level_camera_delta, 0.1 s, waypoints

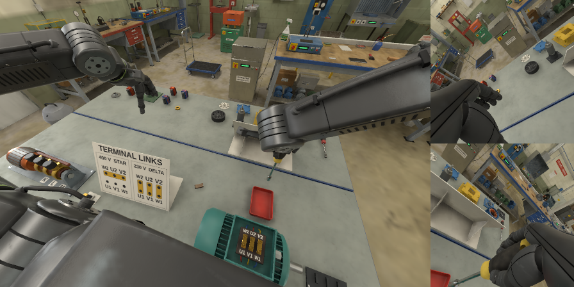R 187 344 252, 15 99 -5, 63 -6 78, 23, tips 12 29 104, 18 62 105, 3 66 105, -10 59 102, -23 60 92. L -220 275 412, 0 100 0, -12 0 -99, 81, tips 13 10 103, 18 -89 104, 3 -90 105, -11 -90 102, -24 -88 86. Base. Camera 802, 0 77 64, 100 0 0

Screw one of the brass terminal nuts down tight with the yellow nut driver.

R465503501502500504486t504527487i499483495m500491498l500501500 L500500500500500500500 B501500500
